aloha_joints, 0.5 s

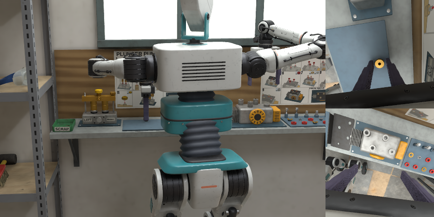R joints 13 100 8 122 -70 102 -147, 311 -401 221, 0 0 -100, 0 -100 0, 128. L joints 83 29 -91 85 -96 85 -41, 508 135 29, -1 0 -100, 99 -13 -1, 37. Torso joints 326. Base. Camera -1679 457 631, 95 -18 -25, -19 -98 -1
[1.448, 0.503, -1.591, 1.490, -1.669, 1.489, -0.709, 0.29, 0.226, 1.750, 0.131, 2.123, -1.227, 1.777, -2.563, 1.00, 0.326, 0.000, 0.000, 0.000]

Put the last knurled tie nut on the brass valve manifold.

[1.441, 0.503, -1.594, 1.489, -1.675, 1.480, -0.710, 0.00, 0.226, 1.750, 0.131, 2.123, -1.227, 1.777, -2.563, 1.00, 0.326, 0.000, 0.000, 0.000]
